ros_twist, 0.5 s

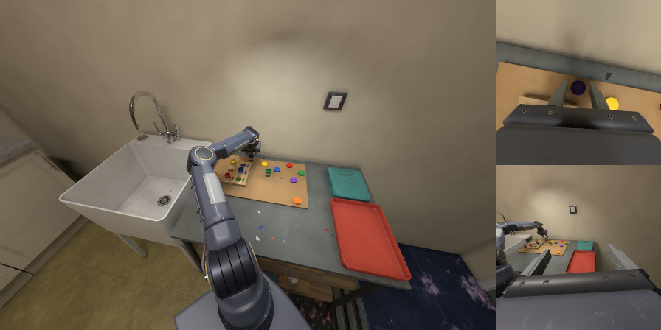R 335 -287 1225, 57 81 -10, 82 -57 5, 110. L 481 716 869, 30 36 -88, 77 -63 0, 43. Base. Head 56 43. Camera 18 70 1507, 41 61 -68, 83 -56 0

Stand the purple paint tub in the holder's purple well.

right_twist: {linear: {x: 0.000, y: 0.001, z: 0.000}, angular: {x: 0.00, y: 0.00, z: 0.00}}
right_gripper: {position: 0.110}
left_twist: {linear: {x: 0.001, y: 0.000, z: -0.038}, angular: {x: 0.00, y: 0.00, z: 0.00}}
left_gripper: {position: 0.028}
cmd_vel: {linear: {x: 0.000, y: 0.000}, angular: {z: 0.000}}
head: {pan: 0.00, tilt: 0.00}
